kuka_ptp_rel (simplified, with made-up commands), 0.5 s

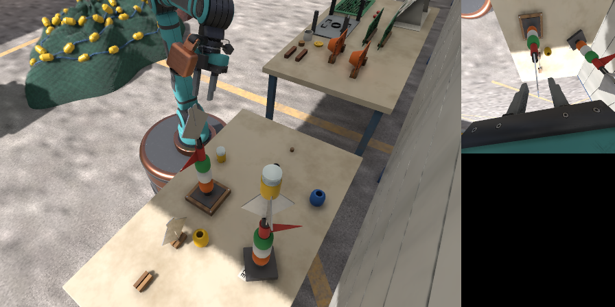R joints 52 -13 96 -22 82 55, 306 -445 503, -14 -43 -89, 96 -28 -2, 40. Camera 529 -1069 981, -15 64 -75, 98 19 -4

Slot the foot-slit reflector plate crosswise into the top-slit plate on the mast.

PTP_REL {A1 5.57, A2 0.96, A3 -2.65, A4 7.25, A5 -3.75, A6 -22.85}
